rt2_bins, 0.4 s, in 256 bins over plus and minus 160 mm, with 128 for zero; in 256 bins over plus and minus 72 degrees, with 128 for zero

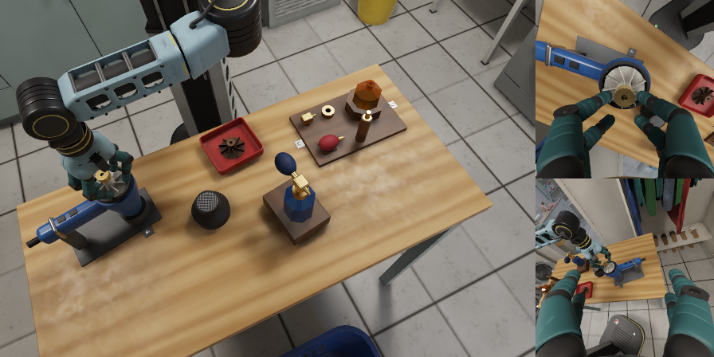R 415 -281 411, 58 56 -60, 44 -83 -34, 112, tips 19 -66 131, 19 66 131, -19 66 131, -19 -66 131. L 525 2 193, 0 0 -100, -85 53 0, 31, tips 19 23 131, 19 -24 131, -19 -22 130, -19 22 130. Base. Camera 833 353 824, -46 -6 -89, -7 100 -4

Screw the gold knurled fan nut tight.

0 128 128 128 128 128 128 0 128 128 128 128 128 128 128 128 128 128 128 128 115 128 128 128 128 212 186 128 128 128 128 129 128 128 128 128 128 128 128 128 128 128
